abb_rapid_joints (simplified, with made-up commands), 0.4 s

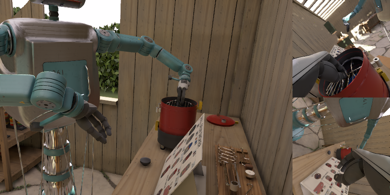R joints 69 44 -70 87 119 -64 -112, 493 -120 1100, 42 42 -80, -64 76 6, 18, tips 15 30 124, 21 64 125, 4 64 125. L joints 59 88 -88 65 165 -70 -107, 349 525 1037, 12 -32 -94, -57 76 -33, 0, tips 15 -43 124, 22 -50 126, 4 -49 125. Torso joints 439. Base. Camera 976 -528 1401, -61 75 -27, 76 64 6
T_ROB_R: MoveAbsJ [69.3,44.1,-69.8,87.1,119.3,-63.8,-112.3], v10, fine, tool0;
T_ROB_R: g_MoveTo 18.4;
T_ROB_R: Set_thumb [15.2,30.3,124.1];
T_ROB_R: Set_index [21.0,63.6,125.0];
T_ROB_R: Set_middle [3.8,63.7,124.7];
T_ROB_L: MoveAbsJ [58.5,87.6,-88.1,64.9,165.2,-70.2,-106.5], v10, fine, tool0;
T_ROB_L: g_MoveTo 0.0;
T_ROB_L: Set_thumb [14.9,-42.6,124.0];
T_ROB_L: Set_index [21.6,-50.0,125.6];
T_ROB_L: Set_middle [4.0,-48.7,124.7];
Set_torso [438.9];
Set_base [0.0,0.0,0.0];

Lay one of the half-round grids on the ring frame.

T_ROB_R: MoveAbsJ [69.1,44.0,-69.6,87.0,119.2,-64.0,-112.4], v10, fine, tool0;
T_ROB_R: g_MoveTo 18.0;
T_ROB_R: Set_thumb [15.3,31.1,124.1];
T_ROB_R: Set_index [20.9,63.7,124.9];
T_ROB_R: Set_middle [3.8,63.8,124.7];
T_ROB_L: MoveAbsJ [21.5,85.3,-48.0,63.3,160.6,-71.1,-105.1], v500, fine, tool0;
T_ROB_L: Set_thumb [16.1,-51.0,121.4];
T_ROB_L: Set_index [20.3,-41.9,122.1];
T_ROB_L: Set_middle [4.1,-46.1,123.7];
Set_base [0.0,0.1,0.0];
